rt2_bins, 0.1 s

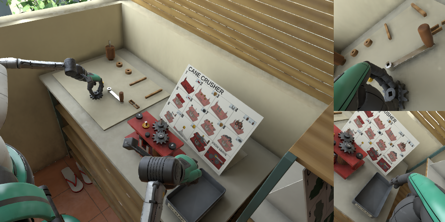R 432 -288 263, 0 1 -100, 98 18 0, 96, tips 15 -12 123, 23 106 124, 6 106 125, -10 40 66, -21 39 60. L 539 438 34, -1 -1 -100, -97 -22 1, 21, tips 15 -29 124, 24 -64 125, 6 -66 125, -10 -43 56, -22 -42 51. Base. Camera 159 -502 846, 51 52 -68, 77 -63 9

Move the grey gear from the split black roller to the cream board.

0 128 128 128 128 128 128 0 128 128 128 128 128 128 128 128 128 128 128 128 128 128 128 128 128 128 128 128 128 187 128 129 128 128 127 128 128 127 128 128 128 128 128 128 128 128 128 128
